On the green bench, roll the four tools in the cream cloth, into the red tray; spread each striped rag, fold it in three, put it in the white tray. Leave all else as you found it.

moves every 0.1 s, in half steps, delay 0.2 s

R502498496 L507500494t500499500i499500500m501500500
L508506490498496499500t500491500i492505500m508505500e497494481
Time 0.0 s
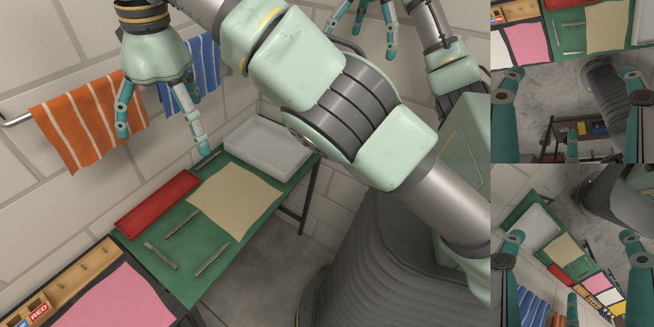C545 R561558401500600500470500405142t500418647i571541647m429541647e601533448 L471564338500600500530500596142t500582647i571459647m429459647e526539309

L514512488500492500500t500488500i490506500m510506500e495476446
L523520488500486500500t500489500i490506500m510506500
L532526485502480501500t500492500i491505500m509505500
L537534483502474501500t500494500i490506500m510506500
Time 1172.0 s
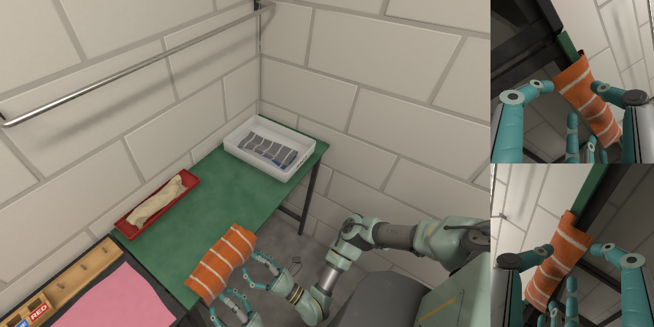C545 R502713346421476556480597514063t500461647i534520647m466519646e585683354 L479712316426476562519403484062t500539647i534480646m466480646e508695218

R488500508505498509500 L492500514506502507500
R488500508504498506500 L491498516506502507500
R491498507e484498496
R495496502501500503500e487496499
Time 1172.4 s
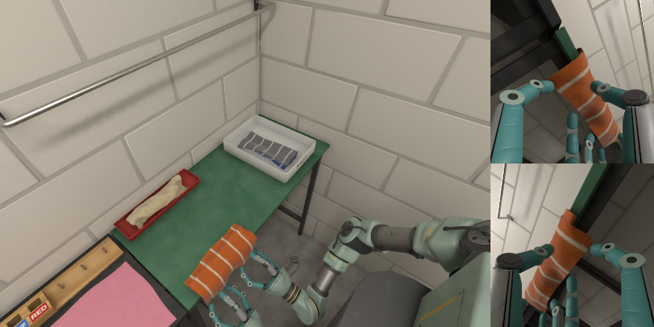C545 R500713347422470554475595517063t500461647i534520647m466519646e583683352 L477713318428470562522405480062t500539647i534480646m466480646e508695222

hold
hold
hold
hold
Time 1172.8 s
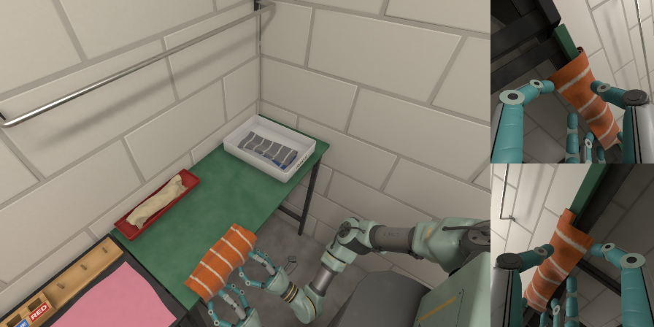C545 R499713348422469554474595517063t500461647i534520647m466519646e582683351 L477713319428469562523405480062t500539647i534480646m466480646e508695223

R502498501
hold
R503498499
R506498496502500501500 L505500498501500503500
R509500495503500503500 L508504497502500505500
R509502495505500504500 L509506495504500506500
R506504496504500506500 L506510496504500506500
R503508497506500507500 L502512496506498507500
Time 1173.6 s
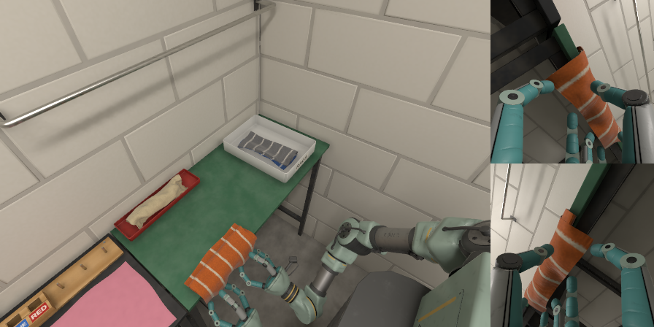C545 R500713347422467554473594519063t500461647i534520647m466519646e582684351 L478714319429467562525406479062t500539647i534480646m466480646e509696223

R502512496505500509500 L500518500506498507500
R501514498507500509500 L497518501508500508500
R500512500505500509500 L497516503508500508500
R499508502506500507500 L497508503506500507500
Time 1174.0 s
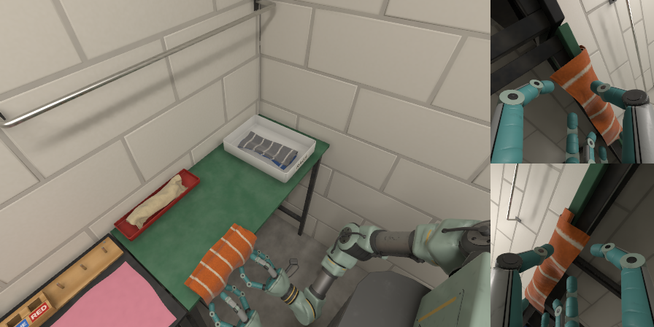C545 R500715347424462553469592522063t500461647i534520647m466519646e582686347 L478716318430462560529407476062t500539647i534480646m466480646e513697227

R497502501504500506500 L496502505504500506500
R496498505 L494498504
R494496504503500503500 L493498506503500503500
R491496505503500503500 L491498505503500503500
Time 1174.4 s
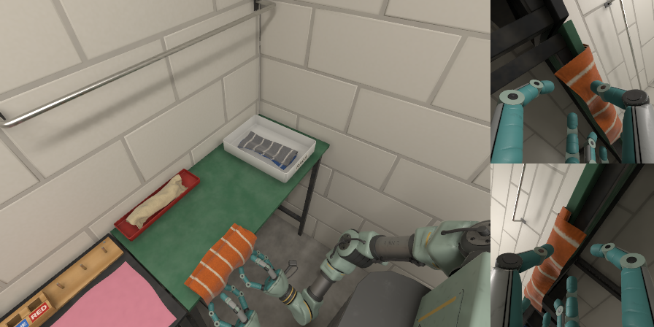C545 R500716347425458551465591524063t500461647i534520647m466519646e581688343 L477718319431458559532409473062t500539647i534480646m466480646e514697231

R491496507503500503500 L491496507503500503500
R490496509503500503500 L488494508503500503500
R490496509 L488494508503500503500
R491494505501500503500
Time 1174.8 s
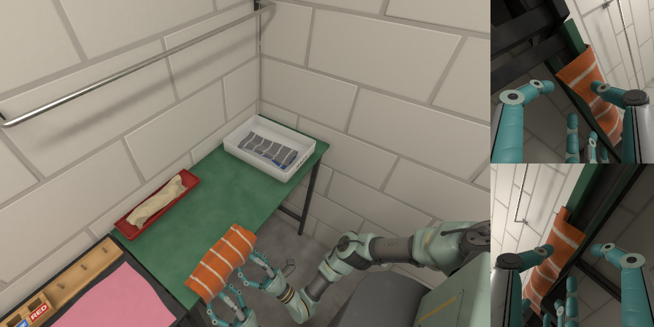C545 R498716349426455551463589526063t500461647i534520647m466519646e580688342 L475718321432455558534411471062t500539647i534480646m466480646e515696234

hold
hold
hold
hold
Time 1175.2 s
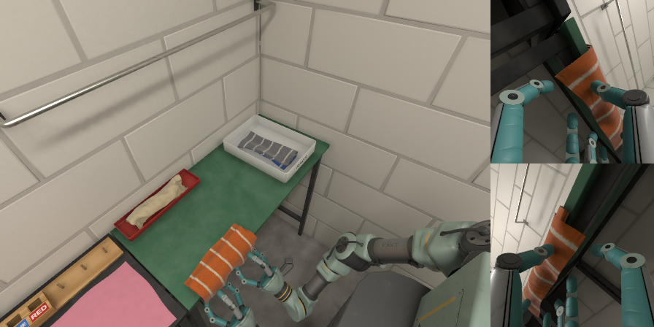C545 R497716350427454551463589526063t500461647i534520647m466519646e579688341 L474717321433454558535411470062t500539647i534480646m466480646e515696236

hold
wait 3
R502492501t500503500i498499500m502499500 L500492500t500497500i498501500m502501500
R502488501t500505500i496498500m504498500 L498486499t500495500i496503500m504502500
R502484501t500505500m504498500 L498484499t500495500
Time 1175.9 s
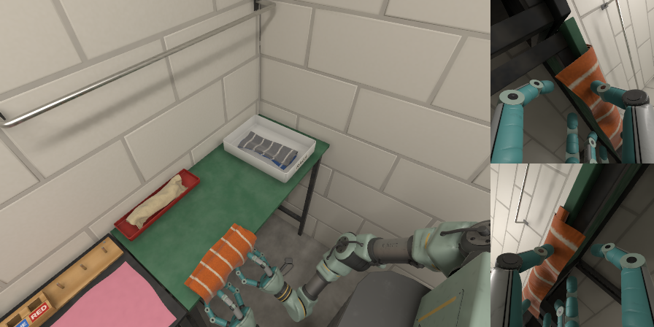C545 R497716350427455551463589526062t500461647i534520647m466519646e579688341 L474717321433454558535411470062t500539647i534480646m466480646e515696236

R500484500t500506500i496497500m504498500 L499484497t500495500i496503500m504502500
R502484501498500499500t500506500i496497500m504498500 L500484496499500497500t500495500i496502500m504502500
R504484500t500506500i496497500m504498500 L499484493499498497500t500495500i496502500m504502500
R506486500499502497500t500506500i496498500m504498500 L499486493497498497500t500495500i496502500m504502500
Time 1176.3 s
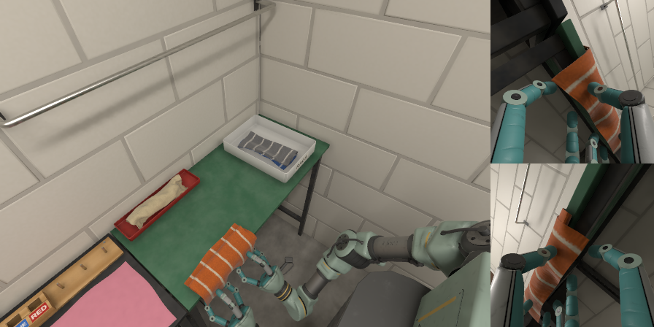C545 R497713350427455551463589526050t500468647i529517647m471517646e579687344 L474715321432455558535411471050t500532647i529484646m471483646e513696234

R507486499499502497500t500505500i496498500m504498500 L501486492t500495500i496502500m504502500
R506486500497502497500t500505500i496498500m504498500 L501488492497498497500t500495500i496502500m504502500
R508488501497502497500t500505500i496498500m504498500 L501488492t500495500i496502500m504502500
R508490501497502497500t500505500i496498500m504498500 L501488492497498497500t500495500i496502500m504502500
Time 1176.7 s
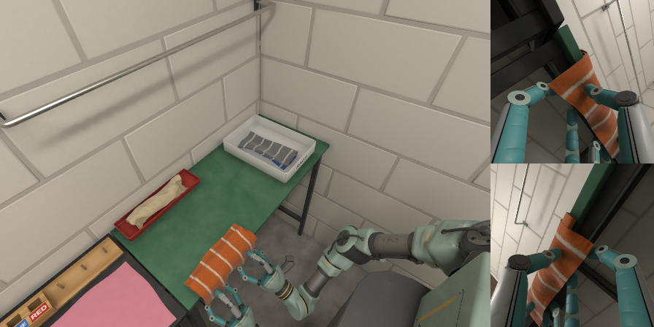C545 R497712350426456552464590525040t500474647i525514647m475515646e580685347 L473713320431456558533410472041t500527647i525486646m474485646e511696230

R509490499498502495500t500505500i496498500m504498500 L500488489495498496500t500495500i496502500m504502500
R509490499496502494500t500505500i496498500m504498500 L502490490496498494500t500495500i496502500m504503500
R511492500496502494500t500505500i496498500m504498500 L505490489496498494500t500495500i496502500m504503500
R511494500496502494500t500505500i496498500m504498500 L504492491496498494500t500495500i496502500m504503500
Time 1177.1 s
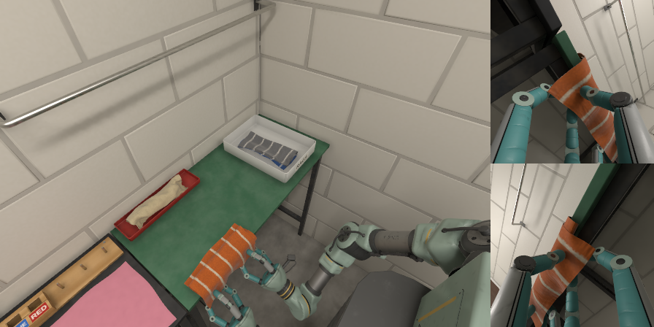C545 R499710350426460554468592524028t500481647i520512647m479512646e582684350 L473712319429460558531408475029t500520647i520488646m479488646e510696227

R509494499496502494500t500505500i496497500m504497500 L504492491496498494500t500495500i496503500m504502500e488496486
R507494499495502496500t500505500i496497500m504497500 L504494491495498496500t500495500i496503500m504502500
R507494499495502496500t500505500i496497500m504497500 L504494491495498496500t500495500i496503500m504502500
R507494499497502497500t500505500i495498500m504498500 L505494493497498497500t500495500i496502500m504502500
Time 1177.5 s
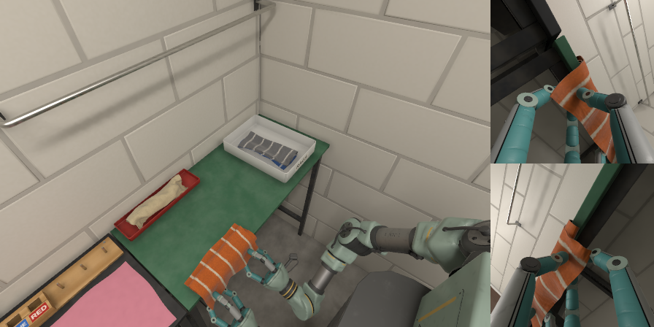C545 R500710351425464555471593522019t500486647i517509647m483510647e583683352 L474711317427464558528407477019t500514647i516491647m483490646e508695224

R505494498498502495500t500506500i495498500m504498500 L507496494498498495500t500495500i496502500m504502500
R505496498498502495500t500506500i495498500m505498500 L506496496497498497500t500495500i496502500m504503500
R503496499497502497500t500506500i495497500m505497500 L504496495497498497500t500495500i496503500m504503500
Rt500506500i495497500m505497500 L502496496497498497500t500495500i495503500m504503500
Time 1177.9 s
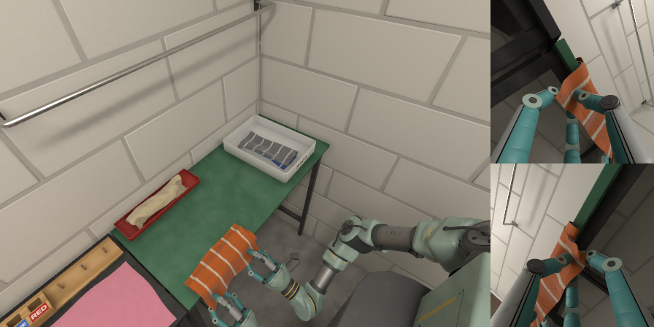C545 R501709350425467557474595520006t500494647i511507647m488507647e584683353 L474711316425467558526405480007t500508647i511493647m488493647e508695222

R503496499498500499500t500506499i494496499m505497499 Lt500494500i495503500m505503500
R503498499t500503498i493495498m506496499 Lt500493499i494504499m506503499
Ri496497498m507495499 Lt500497498i497502498m507504498
Rt500509496i491494495m508495496 Lm508505498
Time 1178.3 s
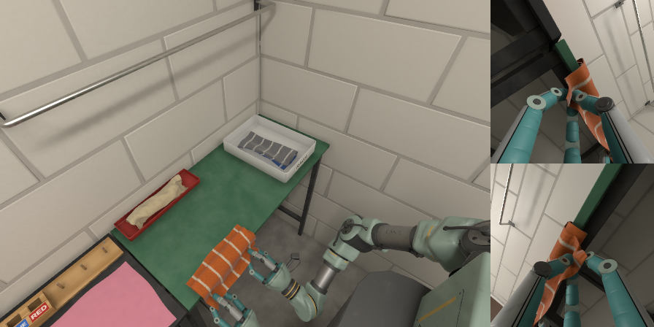C545 R501709350425469558475595519004t500495649i510507649m490507648e585683354 L475711316424469558524405481004t500506649i510494648m490494648e508695221

Rt500516492i484490489m515491490 Lt500491495i491506495m509505495
Rt500522488i477486483m521487483 Lt500484492i483510490m516509490
Rt500521487i476484482m522485482 Lt500478488i476514484m522513483
Lt500478487i476515483m523514482
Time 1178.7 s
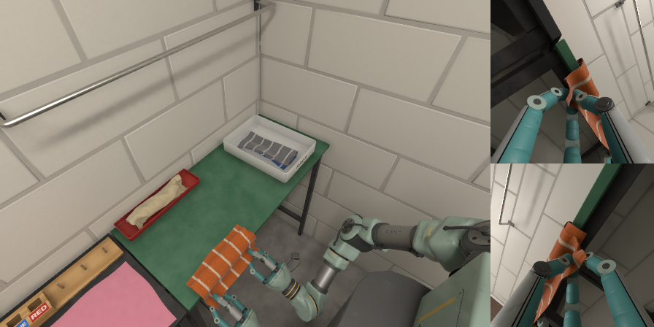C545 R501709351425469558475595519002t500496648i509507649m491507649e585683354 L475711316424469558524405481003t500506648i510494648m491495649e508695221

Li476515483
Rm522485484 Lm523514483
hold
hold
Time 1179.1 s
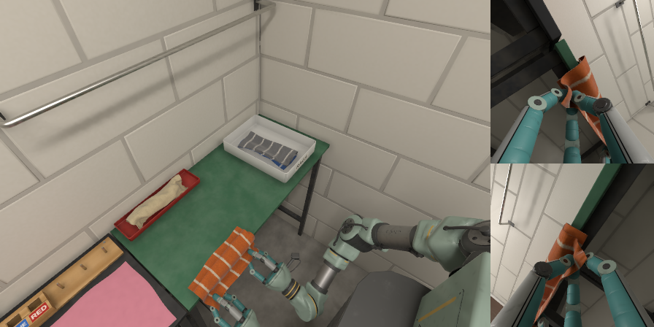C545 R501709350425469558475595519002t500496648i509507648m492508648e585683354 L475711316424469558524405481001t500504648i509493648m492495648e508695221

hold
hold
hold
hold
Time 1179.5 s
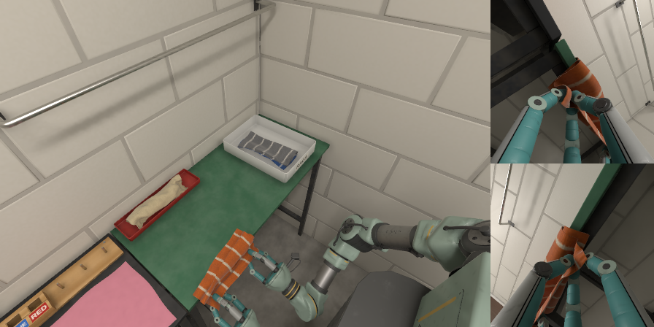C545 R501709350425469558475595519002t500496648i509507648m492508648e584683354 L475711316425469558524405481001t500504648i509493648m492495648e508695221

hold
hold
hold
hold
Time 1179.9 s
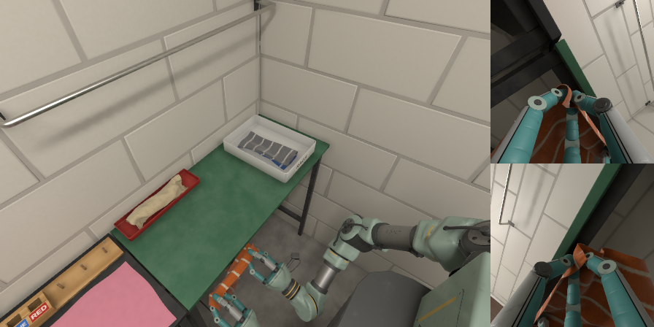C545 R501709350425469558475595519002t500496648i509507648m492508648e585683354 L475711316425469558524405481001t500504648i509493648m492495648e508695221

hold
hold
hold
hold
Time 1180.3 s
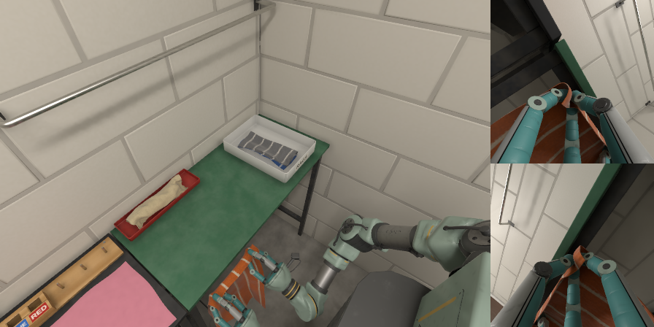C545 R501709350425469558475595519002t500496648i509507648m492508648e585683354 L475711316425469558524405481001t500504648i509493648m492495648e508695221

hold
hold
hold
hold
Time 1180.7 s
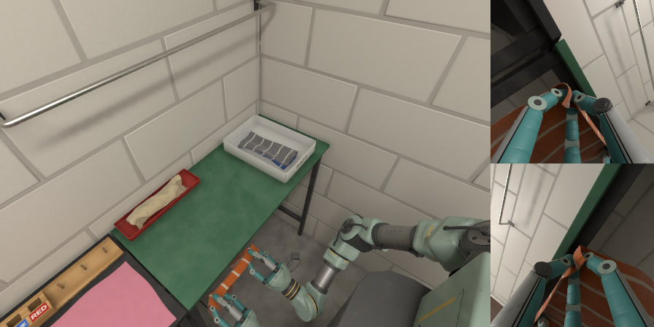C545 R501709350425469558475595519002t500496648i509507648m492508648e585683354 L475711316425469558524405481001t500504648i509493648m492495648e508695221

hold
hold
hold
hold
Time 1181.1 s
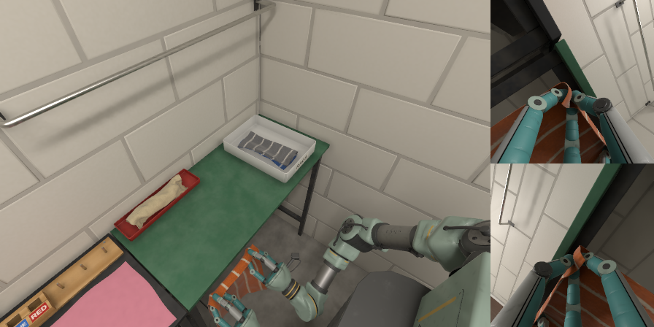C545 R501709350425469558475595519002t500496648i509507648m492508648e585683354 L475711316425469558524405481001t500504648i509493648m492495648e508695221

hold
hold
hold
hold
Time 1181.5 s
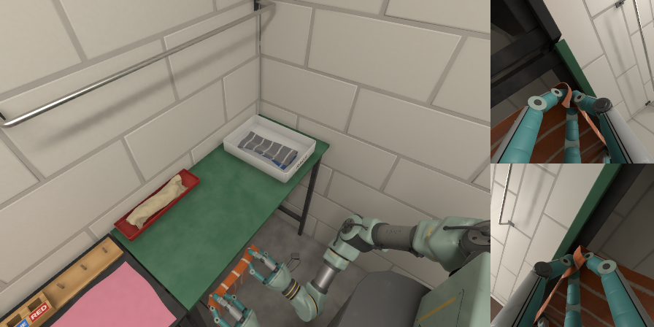C545 R501709350425469558475595519002t500496648i509507648m492508648e585683354 L475711316425469558524405481001t500504648i509493648m492495648e508695221

hold
hold
hold
hold
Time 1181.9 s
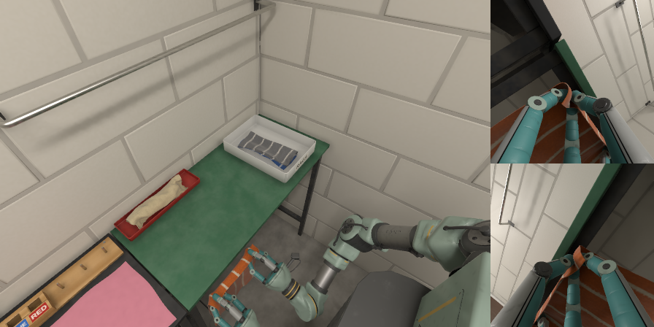C545 R501709350425469558475595519002t500496648i509507648m492508648e585683354 L475711316425469558524405481001t500504648i509493648m492495648e508695221

hold
hold
hold
hold
